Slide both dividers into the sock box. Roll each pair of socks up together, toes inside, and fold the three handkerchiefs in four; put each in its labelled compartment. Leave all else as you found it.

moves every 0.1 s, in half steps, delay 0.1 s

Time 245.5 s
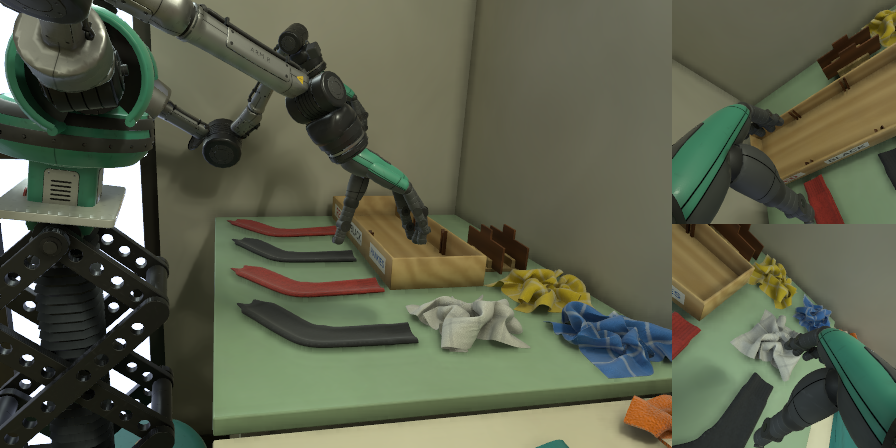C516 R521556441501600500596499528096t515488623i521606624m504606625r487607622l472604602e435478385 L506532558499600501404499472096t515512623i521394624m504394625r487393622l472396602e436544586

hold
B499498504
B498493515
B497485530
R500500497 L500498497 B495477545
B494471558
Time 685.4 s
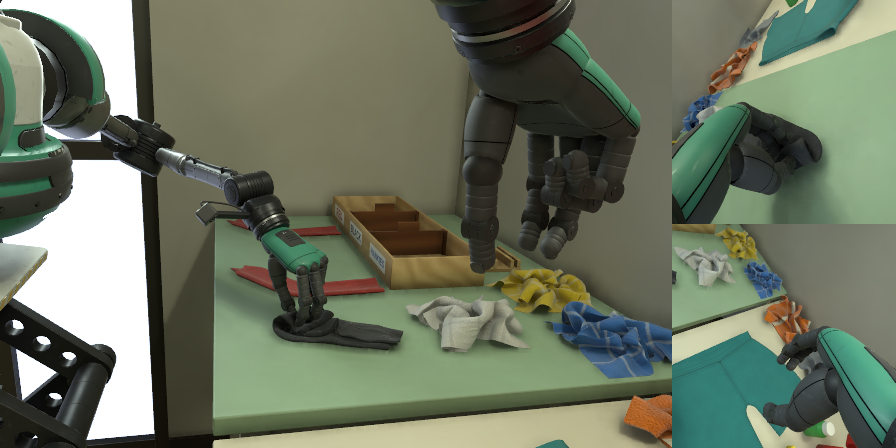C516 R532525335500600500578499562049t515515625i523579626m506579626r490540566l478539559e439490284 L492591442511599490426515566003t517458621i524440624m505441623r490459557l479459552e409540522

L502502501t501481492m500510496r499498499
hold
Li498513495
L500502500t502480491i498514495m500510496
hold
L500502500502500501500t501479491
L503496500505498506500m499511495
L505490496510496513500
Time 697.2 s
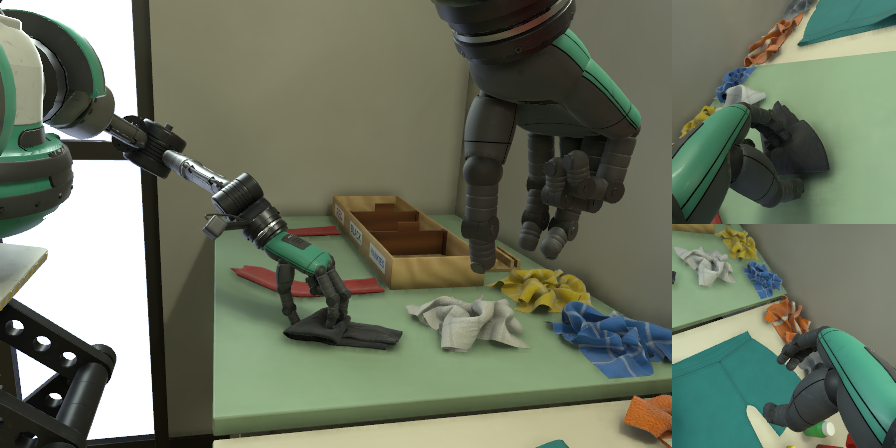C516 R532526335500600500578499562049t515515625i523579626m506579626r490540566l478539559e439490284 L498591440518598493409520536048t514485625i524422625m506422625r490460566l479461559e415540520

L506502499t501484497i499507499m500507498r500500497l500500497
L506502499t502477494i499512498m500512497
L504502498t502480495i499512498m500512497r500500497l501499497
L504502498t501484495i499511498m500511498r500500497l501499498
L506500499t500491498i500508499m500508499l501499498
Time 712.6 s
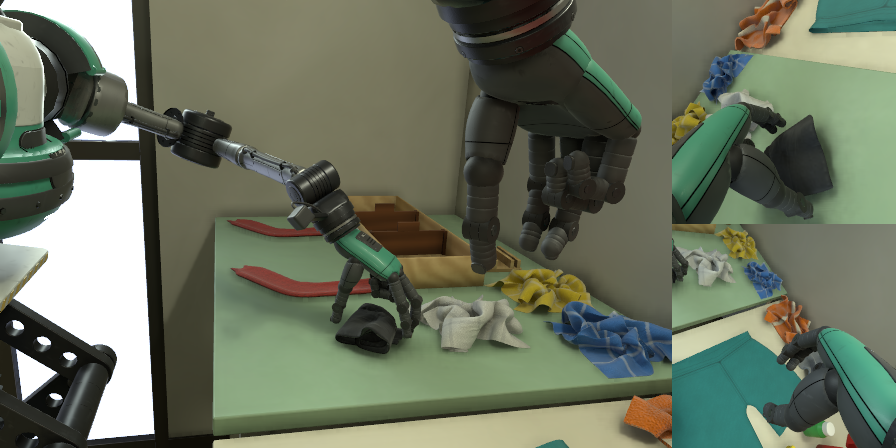C516 R532526335500600500578500562049t515515625i523579626m506579626r490540566l478539559e439490284 L520590435500600500405500530095t515508624i524398625m506398625r490459566l479461560e441532507

L499516502
L500510500
L500504500
hold
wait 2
Lt500497500i500503500m500502500
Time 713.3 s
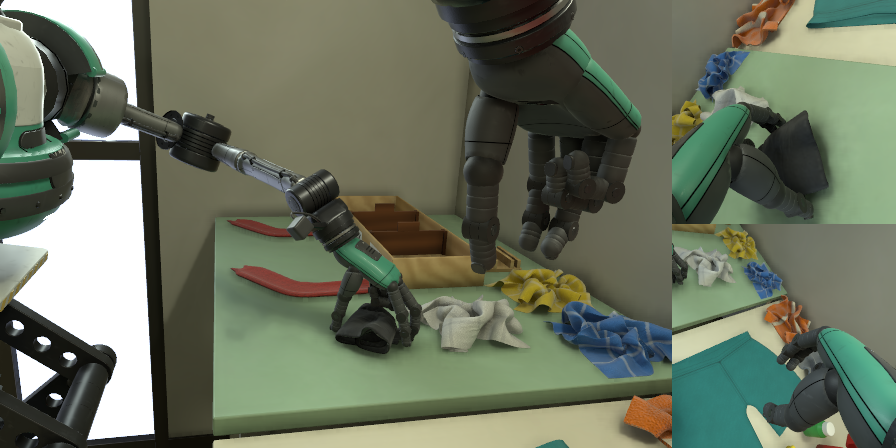C516 R532526335500600500578500562049t515515625i523579626m506579626r490540566l478539559e439490284 L520592435500600500405500530094t515508624i524399625m506398625r490459566l479461560e441534506

Lt500496501i500502501m500501500
L500500500t500491502i500504501m500504500r500500498l500500498
Lt500499500i501500500m501500500r500501500l501500500
Lt500497500i500502500m500502500r500500499
Lt500502499i500500499m500502500r500500501l500500501
L499500502t499500500i499500500m500501500
Lt500495500i500502500m500503500r500500499l500500499
Lt500497500i500504500m500505500r500500501l501500500
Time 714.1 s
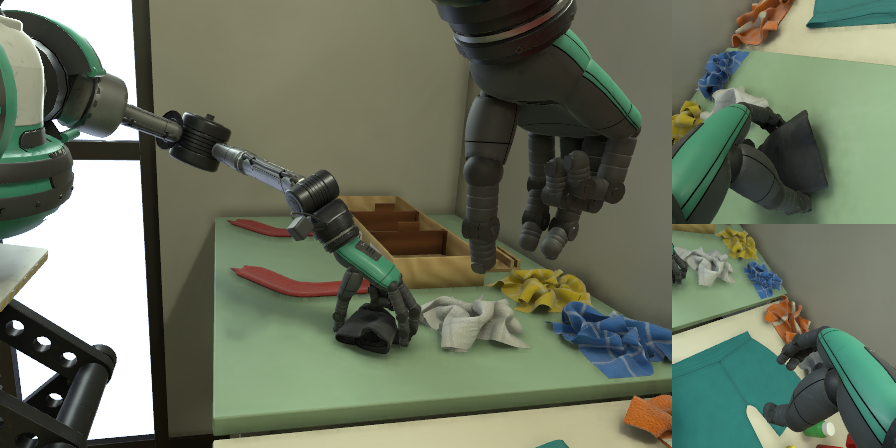C516 R532526335500600500578500562049t515515625i523579626m506579626r490540566l478539559e439490284 L520593435500600500405500530086t515503625i523402626m506401625r490460566l479461560e441534506

L498500499
Lt499500500i500499500m500501500r500500501
Lt500494500i500502500m500503500r500500498l500500499
Lt500499500i500501500m500501500r500500499l499500500
Lt500496500i500504500m500503500r500500499l500500499
Lt500501500r500500501l500500501
L500500500t500498500i500501500
Lt500500499i500501500m500502500
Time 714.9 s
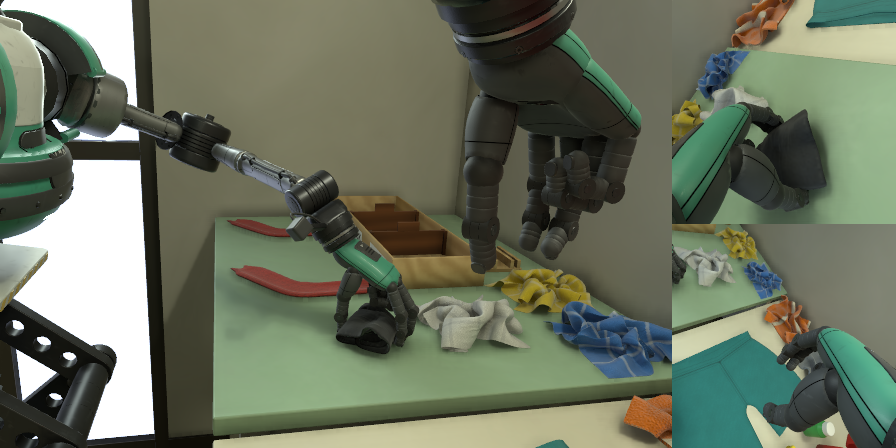C516 R532526335500600500578500562049t515515625i523579626m506579626r490540566l478539559e439490284 L519593435500600500405500530073t515496625i523408626m506408625r490460566l479461560e440534506

Lt500501500i500499500m500501500
Lt500496500i500503500m500504500r500500499l500500499
Lt500499500m500502500r499500500l501500500
Lt500496500i500501500l500500499
L499500502t500491500i500503500m500504500r500500498l500499498
Lt500490500r500500497l501500497
Lt500494500i500503500l501499497
L500502500t500497500i500503500m500503500r500500497
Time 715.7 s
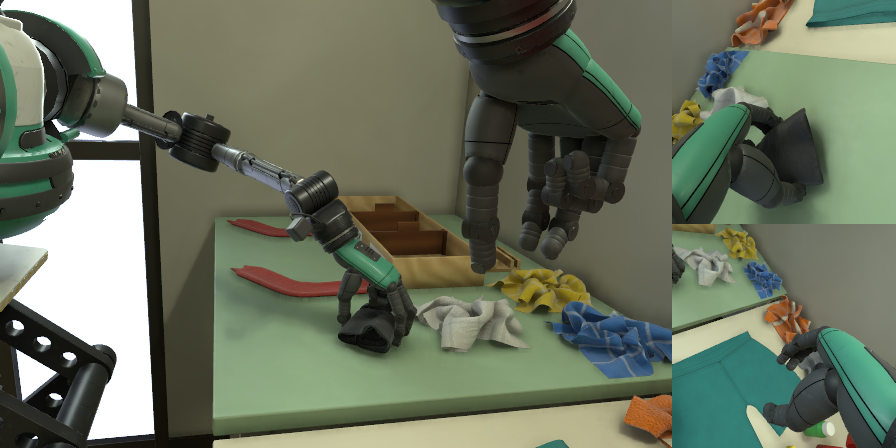C516 R532526335500600500578500562049t515515625i523579626m506579626r490540566l478539559e439490284 L519593435500600500405500530058t515487625i523413626m506415625r490460564l479461557e440534506

Li500503500m500503500r500500497l500500498
L500500500t500499500l500500498
Lt500501500i500501500m500500499r500499500l501500500
Lt500504500i500499500m500498500r500500503l500500502
Lt500506500m500497500r500500504
Lt500506500r500500504
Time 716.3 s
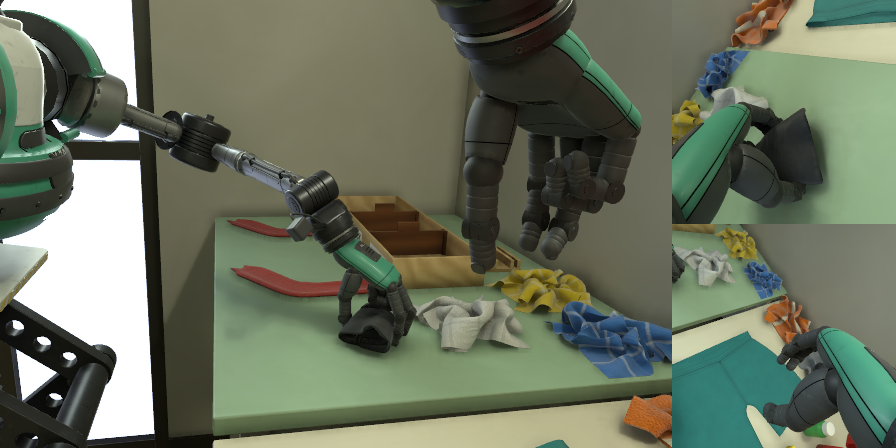C516 R532526335500600500578500562049t515515625i523579626m506579626r490540566l478539559e439490284 L519593435500600500405500530056t515487625i523415626m506417625r490460562l479460556e440534506

Lr500500502l500500502
Lt500499500i500502500m500502500r500500502l501501503
Lt500496500i500501500
Lt500491500i500503500m500504500r500500498l500500499
Lt500487499i500505500m500505499r500500497l501500497
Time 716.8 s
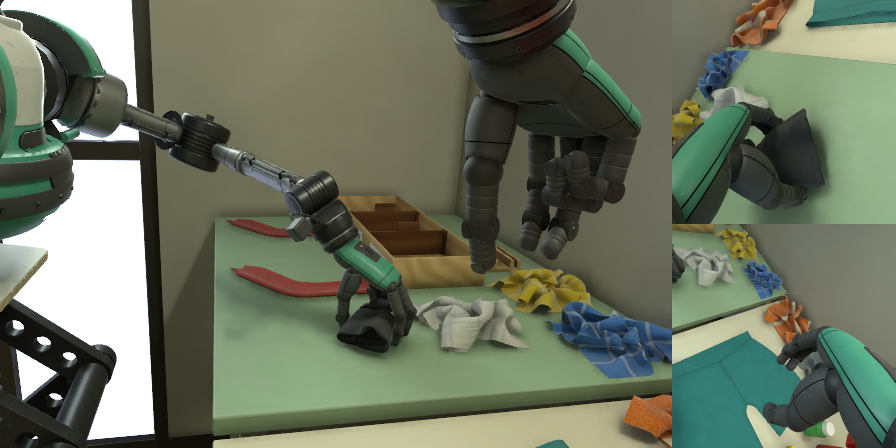C516 R532526335500600500578500562049t515515625i523579626m506579626r490540566l478539559e439490284 L519593435500600500405500530061t515491625i523415626m506416625r490460566l479461559e440534506

Lt500488499i500506500m500506499r500500497
Lt501490498i500506499m500506499r500500497l501499497
L498500499t500494499i500506499m500506500r500500497l500500498
Lt500498500r500500497l500500498
Lr500500497l500499498
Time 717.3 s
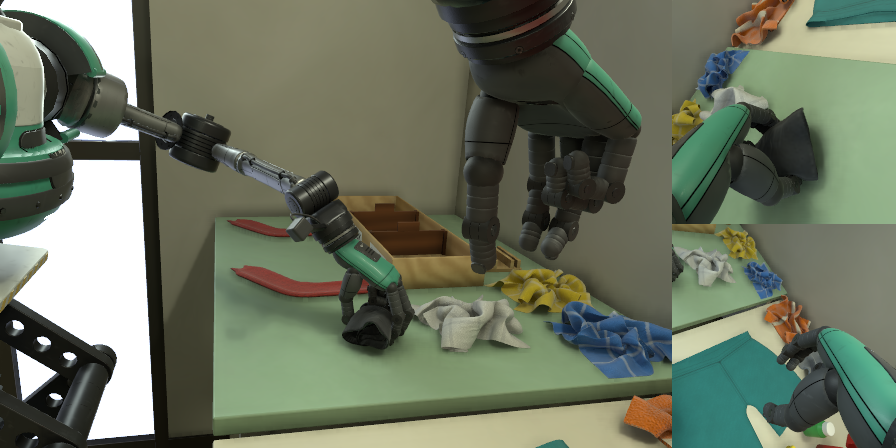C516 R532526335500600500578500562049t515515625i523579626m506579626r490540566l478539559e439490284 L519593435500600500405500530038t516477623i523423625m506424624r490460562l479460555e440534506

L499500502t500501500r500499498l500499499
Lt500501500r500498500l500499500
Li500501501r500499501l500500502
Lt500501501r500500502
Lt500502501m500500501r500500503l500501502
Ll500500502
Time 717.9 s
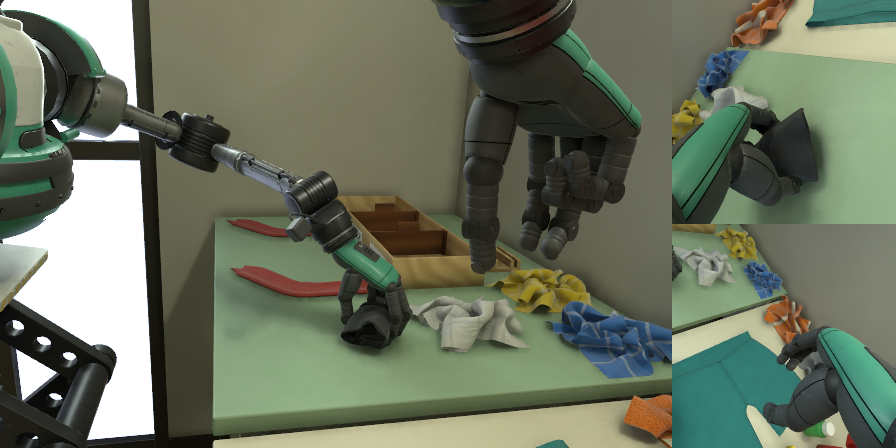C516 R532526335500600500578500562049t515515625i523579626m506579626r490540566l478539559e439490284 L519593435500600500405500530037t515478624i523425625m506426625r490459561l478460555e440534507

Li500500499r500500502
Lt500503500i500499500m500499500r500500502l501501502
Lm500498500l501501503
Lt500503500i500499500r499500502
Lt500503500
Lt500501500i500501500r500501501
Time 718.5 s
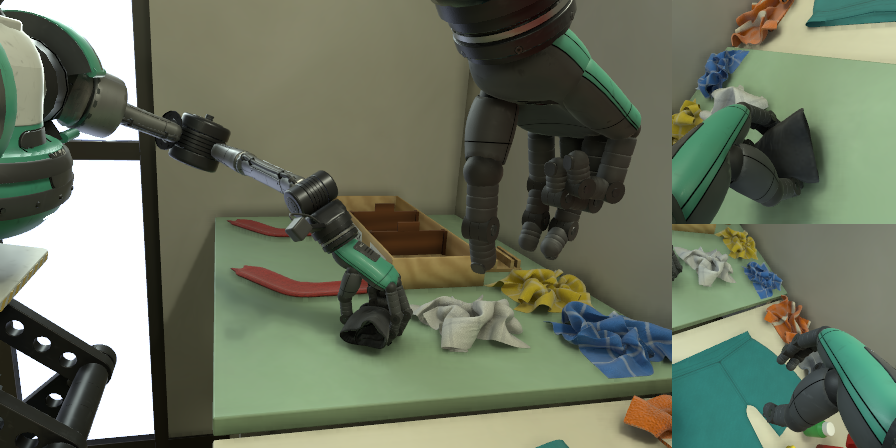C516 R532526335500600500578500562049t515515625i523579626m506579626r490540566l478539559e439490284 L519593435500600500405500530042t515481624i524424625m506424625r490459565l479461559e440534506

Lt500495500i500503500m500502500
L500498500t500490499i500505500m500505499r500500498l500500498
Lt501487498i500506499m500506498r500500497
L500500500t501489498i500506499m500506499r500500497l501500497
Lt500492498i500505499m500505499r500500497
Lr500500497l501499497
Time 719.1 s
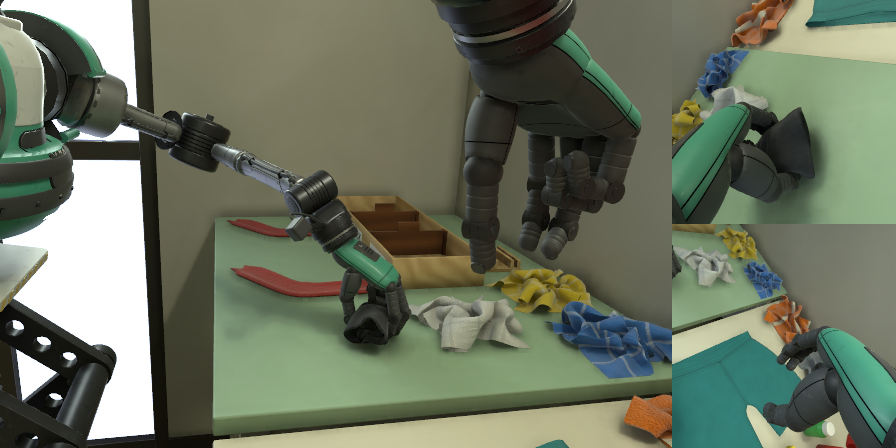C516 R532526335500600500578500562049t515515625i523579626m506579626r490540566l478539559e439490284 L519593435500600500405500530025t516471623i524430625m506430624r490460563l479461557e440534507

Lt500499500m500501500r500500497
Lt500502501i500500501r500500497l500500498
Lt500503502m500500501r500499498l500499498
Lr500498500l500499500
Lr500499502l500500501
Li500501500m500501500
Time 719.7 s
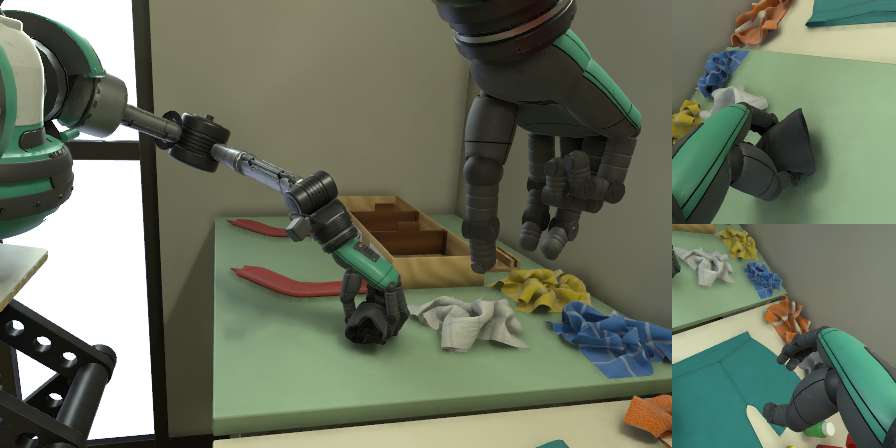C516 R532526335500600500578500562049t515515625i523579626m506579626r490540566l478539559e439490284 L519593435500600500405500530024t516471624i524432625m506432625r490459559l479459553e440534507

Lt500501500r500500502l500500502
Lt499502500i500500499m500500501r500502503l501501503
Lt499503500i500499500r500502504l501502503
Ll500501503
Lt500502500
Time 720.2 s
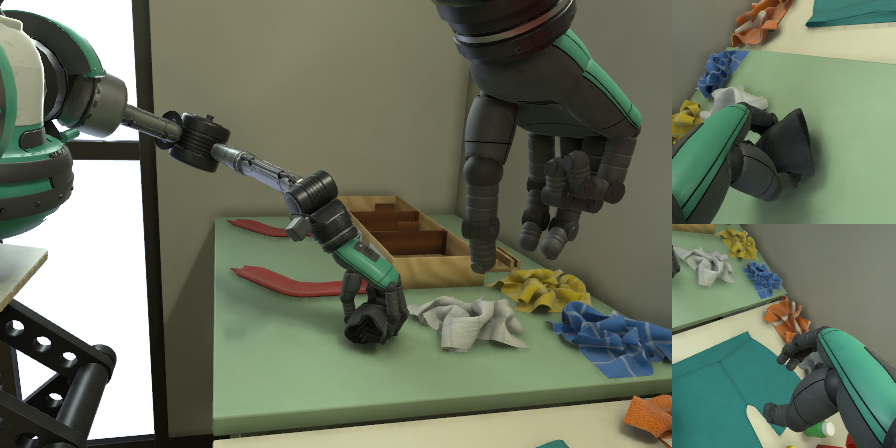C516 R532526335500600500578500562049t515515625i523579626m506579626r490540566l478539559e439490284 L519593435500600500405500530027t515474624i524431625m506432626r491461564l479461558e440534507

Lt500502500r500499501
Lm500500499r500499501l500500501
L499496502
L499484502
L500474500t500499500
L498470499
L498472499
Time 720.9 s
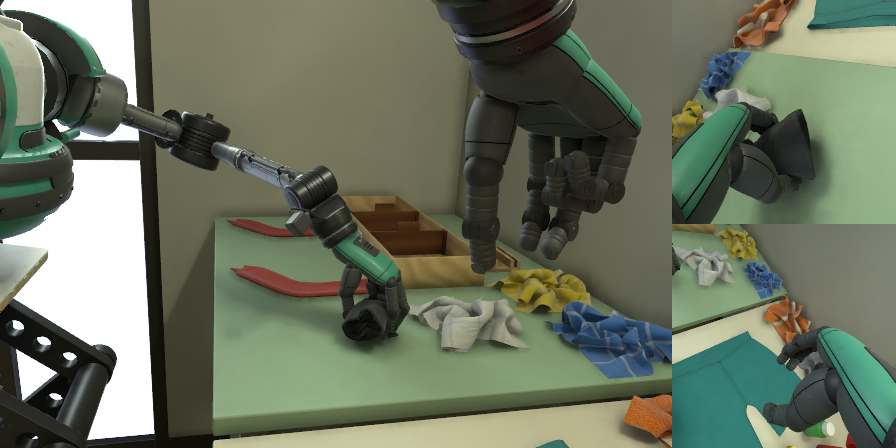C516 R532526335500600500578500562049t515515625i523579626m506579626r490540566l478539559e439490284 L519590435500600500405500530029t515476624i524431625m506432625r491460566l478461560e440533507

L500472500
L500470500
L500470500
L500476500
hold
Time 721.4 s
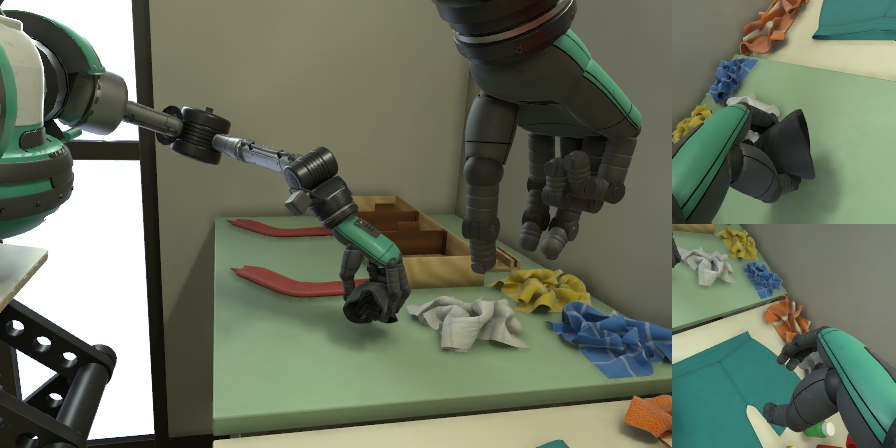C516 R532526335500600500578500562049t515515625i523579626m506579626r490540566l478539559e439490284 L519583435500600500405500530029t515475624i524431625m506432625r491460566l478461560e441531508

hold
hold
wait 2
L503480520500498500500
L506462539500494500500
L508450553501492498500
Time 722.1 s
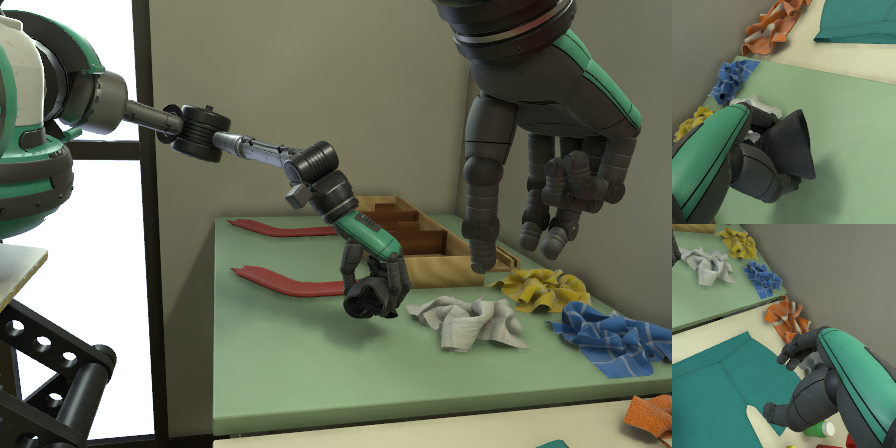C516 R532526335500600500578500562049t515515625i523579626m506579626r490540566l478539559e439490284 L519581436500600500405500530029t515475624i524431625m506432625r491460566l478461560e440530508

L506452552501492498500e484470525
L508454550500494500500
L508452550500492500500
L508454550500492500500
L509454552500492500500
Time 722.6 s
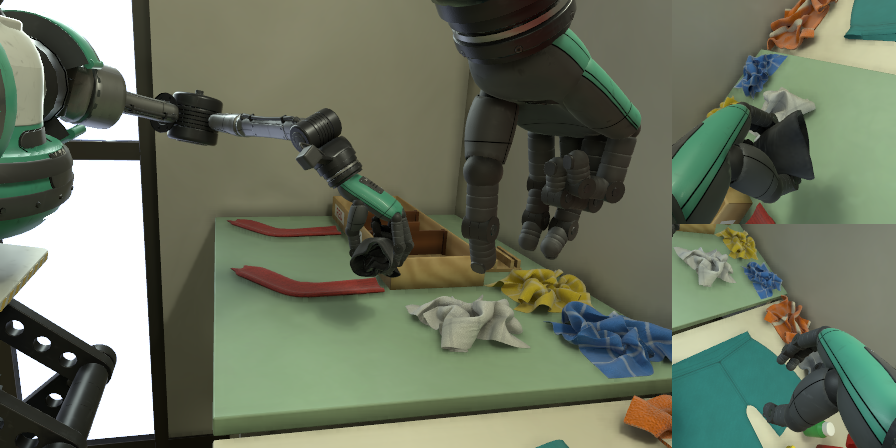C516 R532526335500600500578499562049t515515625i523579626m506579626r490540566l478539559e439490284 L521569449501600500403501524029t515475624i524431625m506432625r491460566l478461560e436524514

L510470560498492499500
L510484570500492497500
L510496574501490498500
L510494574501490498500
L510494574500490500500
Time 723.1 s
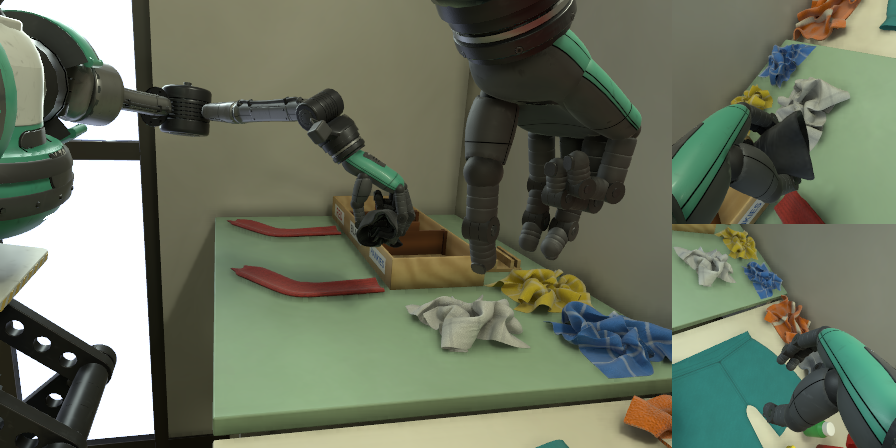C516 R532526335500600500578500562049t515515625i523579626m506579626r490540566l478539559e439490284 L523563465502600500401502516029t515475624i524431625m506432625r491460566l478461560e430521519

L510494574500490500500e477488515
L510494574501490498500e478488513
L511494576500490497500e478490513
L510496574498490499500
L511496576498490499500
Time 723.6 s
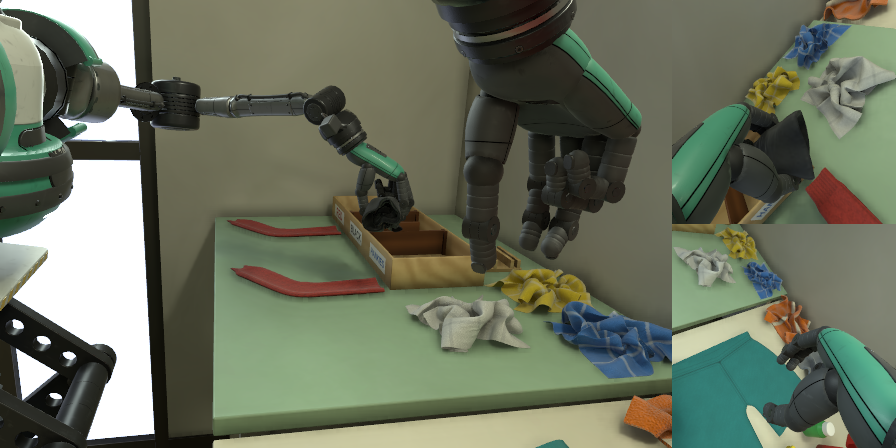C516 R532526335500600500578499562049t515515625i523579626m506579626r490540566l478539559e439490284 L526561483503600500400503508029t515475624i524431625m506432625r491460566l478461560e424518523

L511494576501490498500
L510494574501490498500
L511494573501490498500
L510496574501490498500
L510494574501490498500
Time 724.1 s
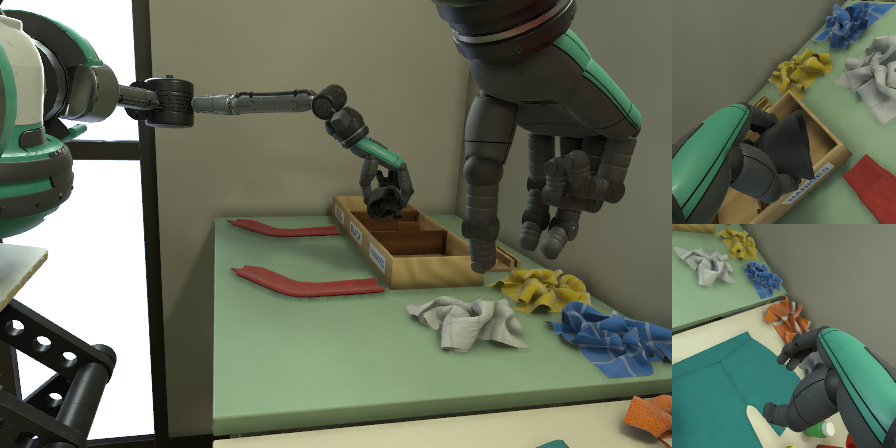C516 R532525335500600500578499562049t515515625i523579626m506579626r490540566l478539559e439490284 L529560502504600500400504499029t515475624i524431625m506432625r491460566l478461560e421518525

L510496574501490498500
L510502570500490500500
L510508564500492500500
L511510563500492500500e507494498
L509512562501492498500
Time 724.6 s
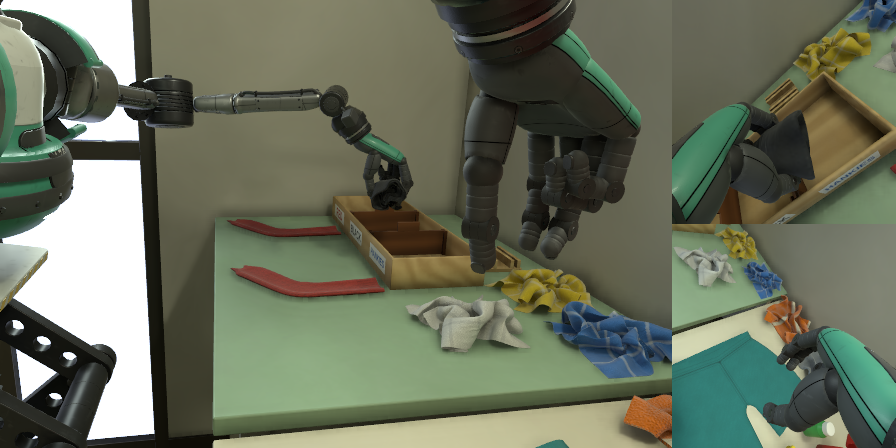C516 R532526335500600500578499562049t515515625i523579626m506579626r490540566l478539559e439490284 L531560520504600501400504491029t515475624i524431625m506432625r491460566l478461560e421518525

L511510563501492498500
L509512562500494500500
L509510562500494500500
L509512562500494500500
L509512562501492498500
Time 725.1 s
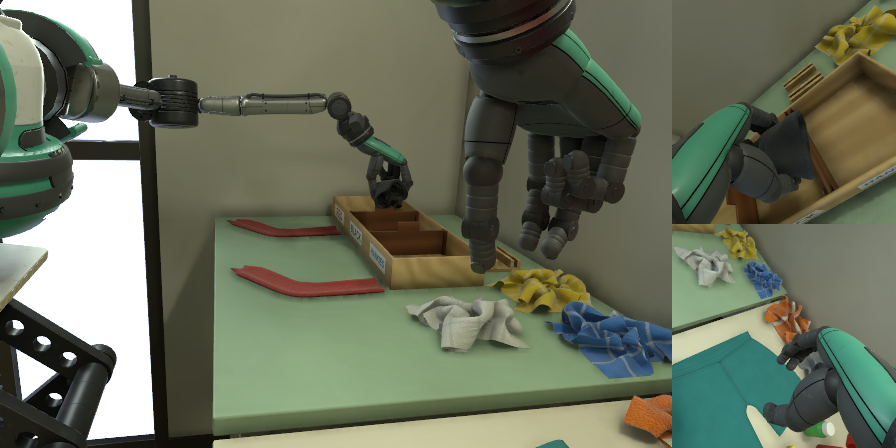C516 R532526335500600500578500562049t515515625i523579626m506579626r490540566l478539559e439490284 L534563535504600500401504485029t515475624i524431625m506432625r491460566l478461560e424518523

L511512563501492498500
L511510563501492498500
L510512557
L506524539502496501500
L503538517
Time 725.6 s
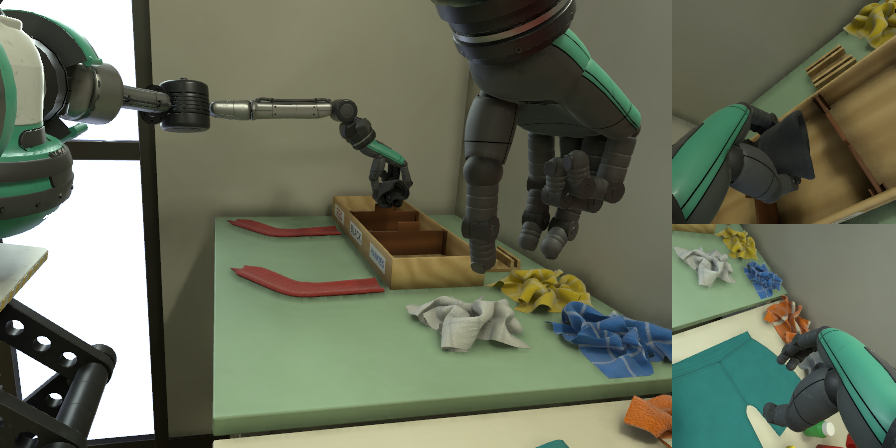C516 R532526335500600500578500562049t515515625i523579626m506579626r490540566l478539559e439490284 L536567551505600501402505480029t515475624i524431625m506432625r491460566l478461560e431519519

L500544503
L499544502501500498500
L500544503
L500546503
L500540503
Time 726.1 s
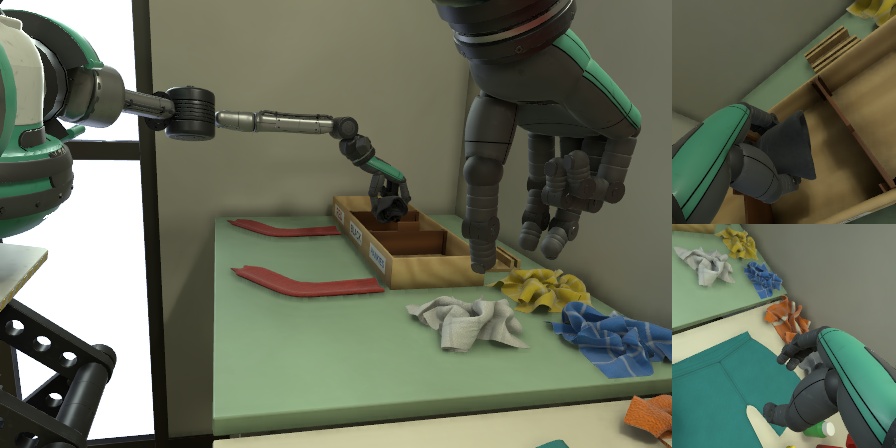C516 R532526335500600500578499562049t515515625i523579626m506579626r490540566l478539559e439490284 L536577553504600501402505479029t515475624i524431625m506432625r491460566l478461560e434523516

L500534500
L500528500
L498530499
L498530499
L500528500
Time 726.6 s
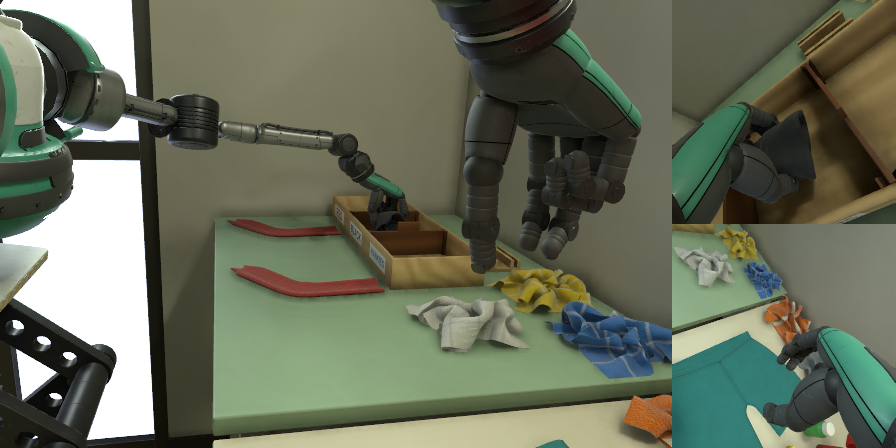C516 R532526335500600500578500562049t515515625i523579626m506579626r490540566l478539559e439490284 L536586554505600501402505479029t515475624i524431625m506432625r491460566l478461560e436526514

L499518502
hold
hold
L500498500
hold
hold
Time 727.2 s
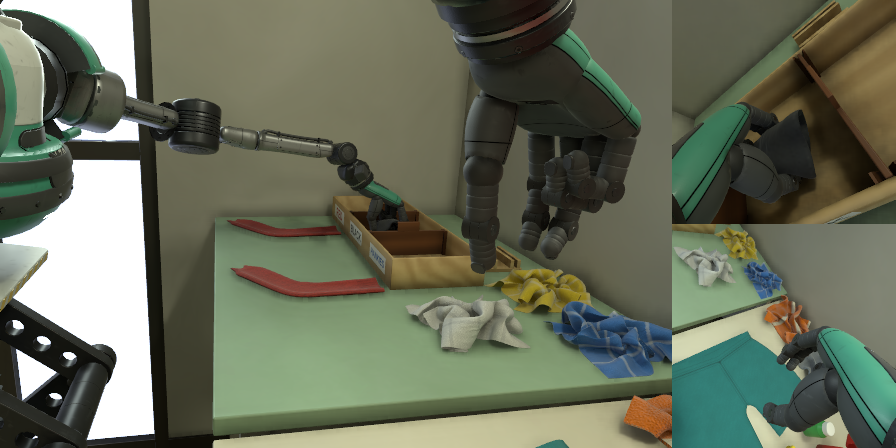C516 R532526335500600500578499562049t515515625i523579626m506579626r490540566l478539559e439490284 L536590554505600501402505479029t515475624i524431625m506432625r491460566l478461560e437528512

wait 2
Lt500503500i500497500m500497501
hold
Li500498500m500497500
hold
Lt500503500i500498500m500497500
hold
Lt500502500i500498500
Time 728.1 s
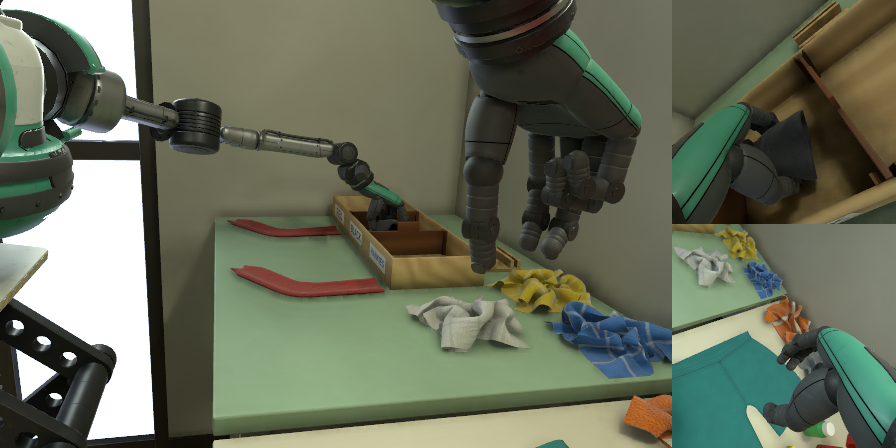C516 R532526335500600500578500562049t515515625i523579626m506579626r490540566l478539559e439490284 L536590554505600501402505479036t515479624i524428626m506428625r491460566l478461560e437528512

hold
Lt500503500i500497500m500497500
hold
hold
hold
L502500501t501502500i500497500m500497500
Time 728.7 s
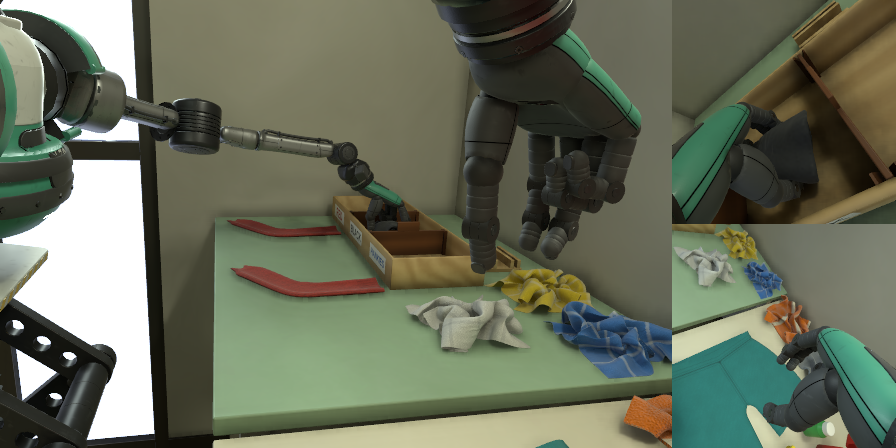C516 R532526335500600500578500562049t515515625i523579626m506579626r490540566l478539559e439490284 L536590554505600501402505479044t514483624i524424626m506423625r491460566l478461560e437528512

hold
Lt500502500i500498500m500498500
Lt500501500
Lt500503500i500498500m500498500
hold
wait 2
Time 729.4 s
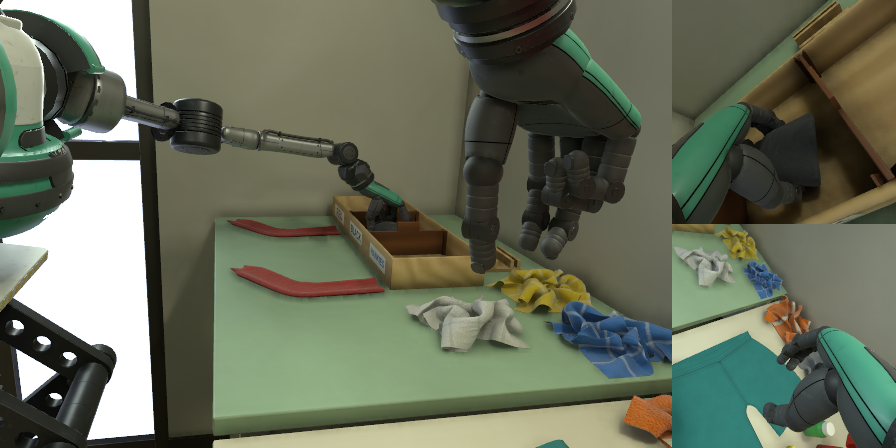C516 R532526335500600500578500562049t515515625i523579626m506579626r490540566l478539559e439490284 L537590554505600501402505479052t515487624i524420626m506419626r491460566l478461560e438528512

Lt500503500i500497500m500497500
L500500500
hold
hold
Lt500503500i500497500m500497500
hold
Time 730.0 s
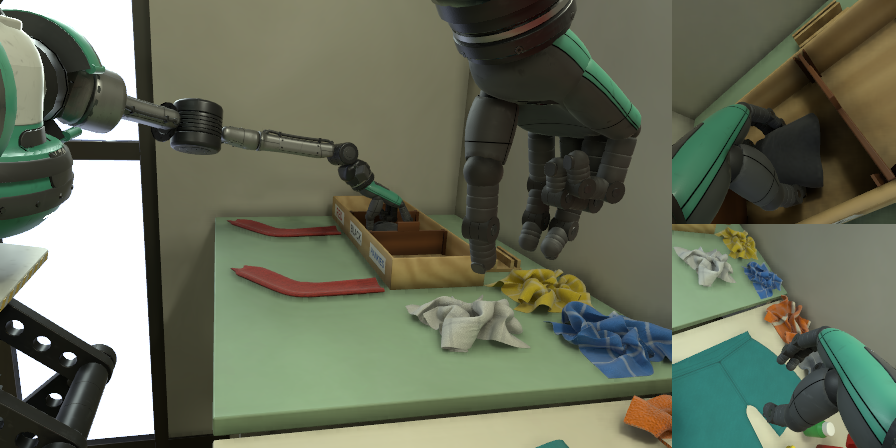C516 R532526335500600500578500562049t515515625i523579626m506579626r490540566l478539559e439490284 L537590554505600501402505479059t515490624i524416626m506416625r491460566l478461560e438528512

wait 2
Lt500503500i500497500m500497500
hold
L500500500m500498500
hold
Lt500503500i500497500m500498500
hold
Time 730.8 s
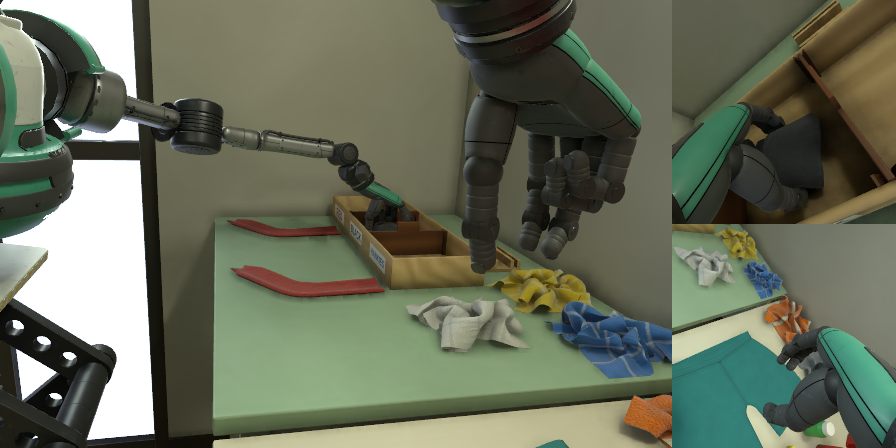C516 R532526335500600500578500562049t515515625i523579626m506579626r490540566l478539559e439490284 L537590554505600501402505479070t515496624i524410626m506411625r491460566l478461560e438528511

Lm500498500
hold
Lt500503500i500498500m500497500
hold
L500500500
hold
Lt500503500i500497500m500497500
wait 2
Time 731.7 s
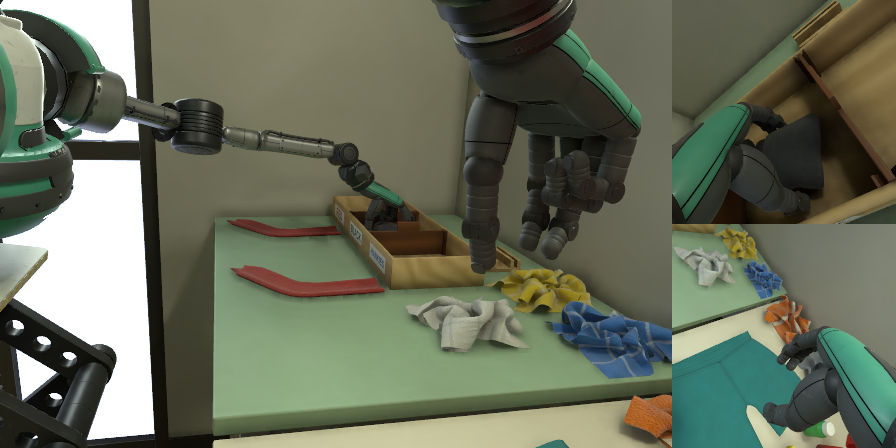C516 R532526335500600500578500562049t515515625i523579626m506579626r490540566l478539559e439490284 L537590554505600501402505479082t515502624i524405626m507405625r491460566l478461560e438528511

hold
L500488500
L500468500
L500450500i500499500m500499500
L499442502e485472521
L500442500
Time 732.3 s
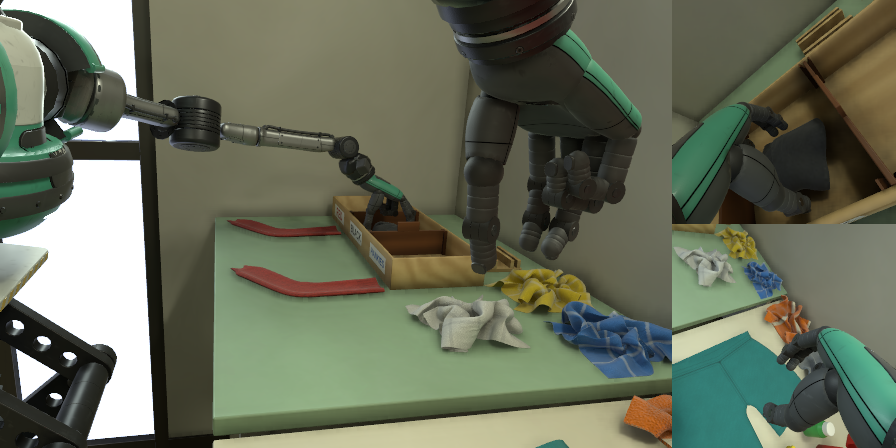C516 R532526335500600500578500562049t515515625i523579626m506579626r490540566l478539559e439490284 L537585554505600502402505479085t515503624i524404626m507404625r491460566l478461560e436526513

L500442500
L492442497t500497501m500501500
L480438493t500493501i499502500m500503500r499500499l500499499
L470436490t501500500i499501500m499500500r499500501l501500500
L466432489t500497500i500501500m500501500r499500500
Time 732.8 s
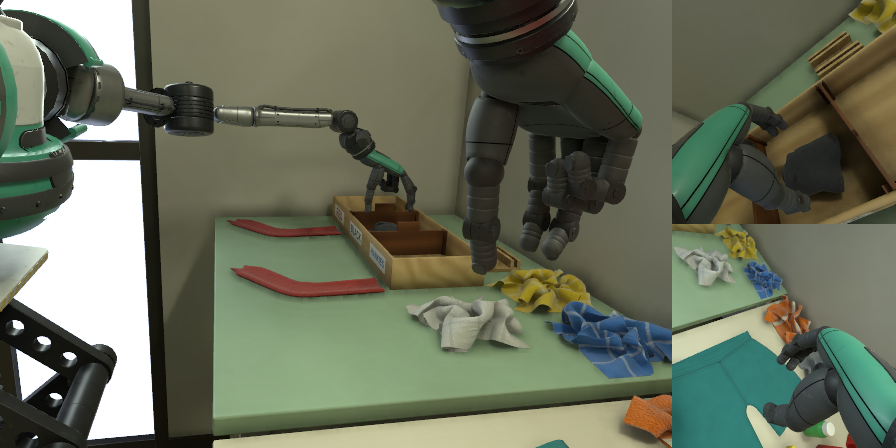C516 R533526335500600500578500562049t515515625i523579626m506579626r490540566l478539559e439490284 L536571553505600502402505479082t515500625i524403626m507404625r490460565l478461559e431520519

L472446491t500502499i500501500m500501500r500500501
L485472497t500499500m500502500
Lt500494501i500503501m500504500r500500498l500499498
Lt500501500i500501500m500500499r501500500l500499500
Lm500499500r500500501l500500501
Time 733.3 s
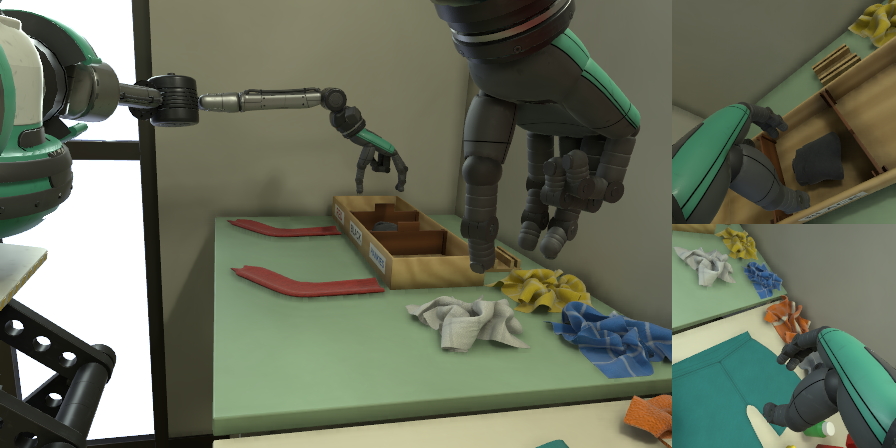C516 R532526335500600500578500562049t515515625i523579626m506579626r490540566l478539559e439490284 L530560552505600502402505479077t515498625i524406626m506407625r490460566l479461559e424517524

L496498495i500499499r500500501
L479500467499506502500
L462504437499512502500
L452506420499516502500
L449504418499516502500i500501500
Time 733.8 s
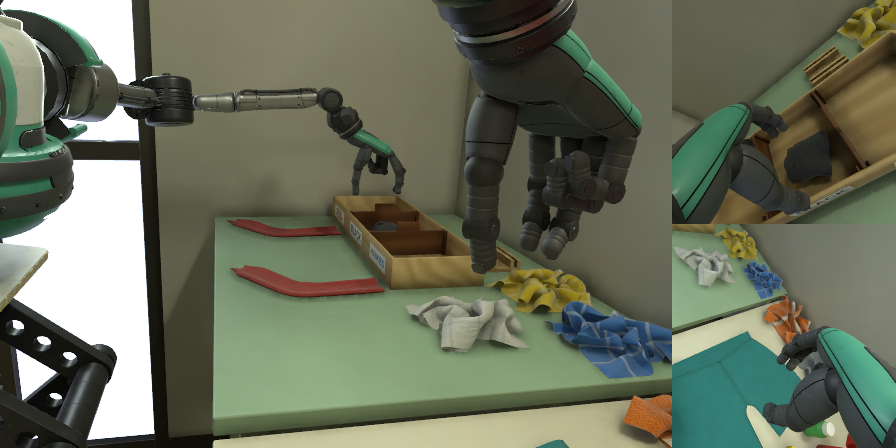C516 R533526335500600500578500562049t515515625i523579626m506579626r490540566l478539559e439490284 L527561546504600501402504483080t515500625i524406625m506405625r490460566l479461560e419517526

L449504418499516504500
L449506418499516504500e455486514
L452506417498516503500m500501500
L450504416498516503500m500500499
L449506418496518505500t500496501i500503501m500502500r500500499l500500499
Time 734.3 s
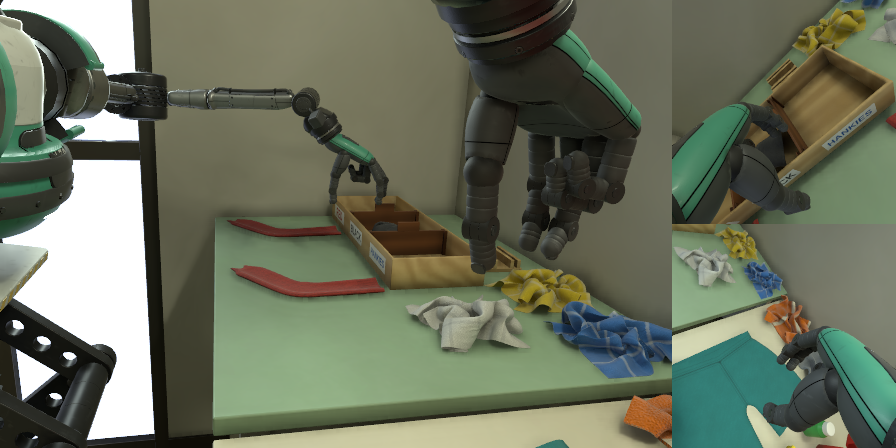C516 R532526335500600500578500562049t515515625i523579626m506579626r490540566l478539559e439490284 L515562525503600501400503496079t515501625i524407625m506406625r490460566l479461560e405515530

L451508419499518504500t500499500i500501500m500501500r500499500
L455524422498516503500i500499500r500500501
L462540427499514502500i500499499r500500501
L466550432499514502500t500498500i500501500m500502500r500500499
L467550431499514502500t500500499i501500500m500500501r500500499
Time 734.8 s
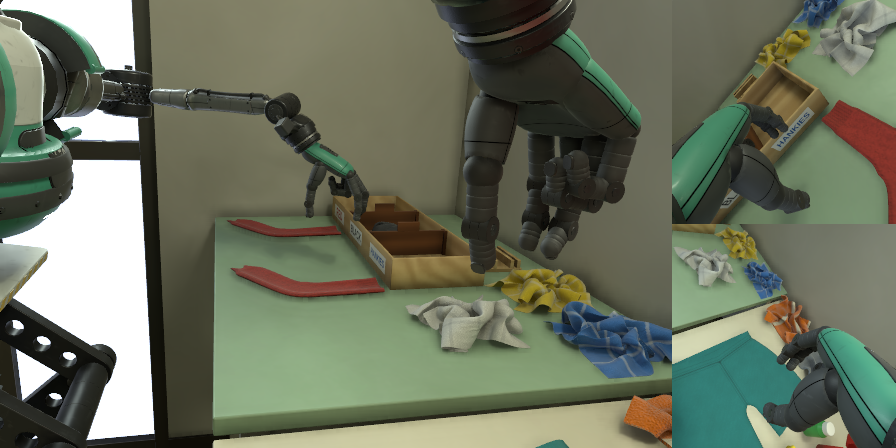C516 R532526335500600500578500562049t515515625i523579626m506579626r490540566l478539559e439490284 L504567506501600500400500509077t515499625i524407625m506407625r490460566l478461559e398514531

L467550431499514502500i500499500m500499500
L467550431500512500500t500501500i500499500m500499500r500500501
L467552431498512499500
L468550436498512499500
L479548457i500501500
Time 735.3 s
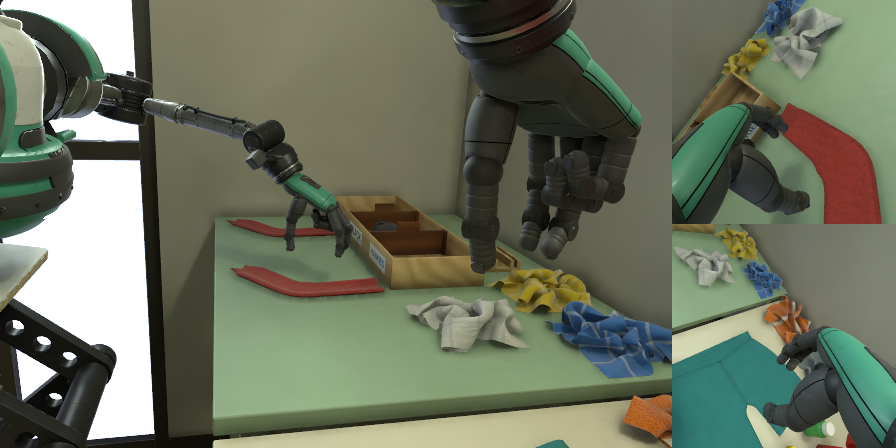C516 R532526335500600500578500562049t515515625i523579626m506579626r490540566l478539559e439490284 L495580488500600500402500521077t515499624i524407625m506407625r490460566l478461559e397517531

L493542482500504500500
L498542499
L500538503
L500526500
hold
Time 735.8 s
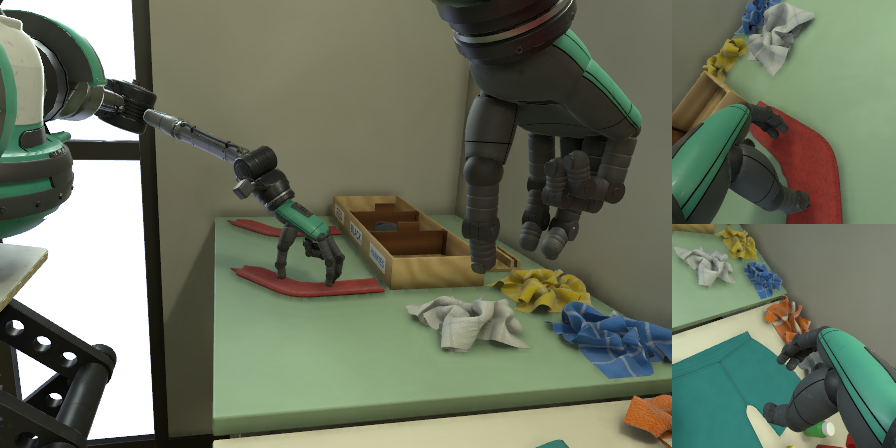C516 R532526335500600500578500562049t515515625i523579626m506579626r490540566l478539559e439490284 L493591483500600500403500524077t515499625i524408625m506407625r490460566l478461559e398520530

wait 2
L499500502
hold
L500502500
L500502500
L500502500
